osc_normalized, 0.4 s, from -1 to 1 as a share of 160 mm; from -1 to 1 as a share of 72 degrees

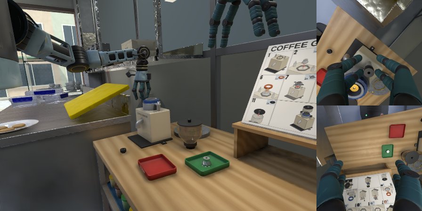R 564 -78 389, 0 0 -100, 0 100 0, 112, tips 19 -66 131, 19 66 131, -19 66 131, -19 -66 131. L 505 511 205, -6 5 -100, 69 73 0, 30, tips 19 23 131, 19 -23 131, -19 -21 129, -19 21 130. Base. Camera 256 -387 324, 35 92 -18, 93 -36 -6

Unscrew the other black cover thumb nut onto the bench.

[0.000, 0.000, 0.000, 0.000, 0.000, 0.000, -1.00, 0.000, 0.000, 0.000, 0.000, 0.000, 0.000, 0.000, 0.000, 0.000, 0.000, 0.000, 0.000, 0.086, 0.021, 0.005, 0.001, -0.002, -0.646, 0.46, 0.000, 0.000, 0.000, 0.000, 0.000, 0.000, 0.000, -0.014, 0.007, 0.000, 0.000, 0.000, 0.000, 0.000, 0.000]
